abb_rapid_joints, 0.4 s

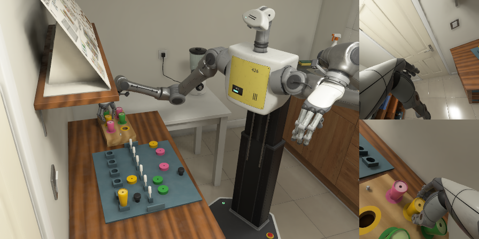R joints 4 38 32 89 42 -75 -16, 491 -702 958, 1 1 -100, 99 -17 0, 36, tips 14 24 134, 25 77 135, 7 76 135, -11 47 60. L joints 29 93 12 117 91 -93 36, 510 483 1426, 0 0 -100, -100 0 0, 104, tips 9 10 133, 25 -112 135, 7 -113 135, -11 -113 131. Torso joints 880. Base. Camera 1328 794 1901, -60 -63 -49, -73 68 2
T_ROB_R: MoveAbsJ [4.1,38.1,31.5,88.6,42.3,-75.3,-15.5], vmax, fine, tool0;
T_ROB_R: g_MoveTo 36.5;
T_ROB_R: Set_thumb [14.2,24.1,133.8];
T_ROB_R: Set_index [25.4,77.4,135.2];
T_ROB_R: Set_middle [6.7,76.1,134.7];
T_ROB_R: Set_ring [-10.7,47.0,60.2];
T_ROB_L: MoveAbsJ [29.2,92.9,12.2,117.3,91.1,-93.2,35.7], vmax, fine, tool0;
T_ROB_L: g_MoveTo 103.7;
T_ROB_L: Set_thumb [8.8,9.9,133.1];
T_ROB_L: Set_index [24.9,-112.5,134.8];
T_ROB_L: Set_middle [6.5,-112.6,135.3];
T_ROB_L: Set_ring [-11.4,-113.3,131.3];
Set_torso [879.6];
Set_base [0.0,0.0,0.0];

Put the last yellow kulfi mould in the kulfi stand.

T_ROB_R: MoveAbsJ [4.2,38.7,31.7,89.6,42.5,-76.5,-14.8], vmax, fine, tool0;
T_ROB_R: g_MoveTo 53.2;
T_ROB_R: Set_thumb [12.7,16.6,133.9];
T_ROB_R: Set_index [25.4,85.4,135.2];
T_ROB_R: Set_middle [6.7,85.1,134.9];
T_ROB_R: Set_ring [-10.6,45.4,67.2];
Set_base [-0.1,0.0,0.0];
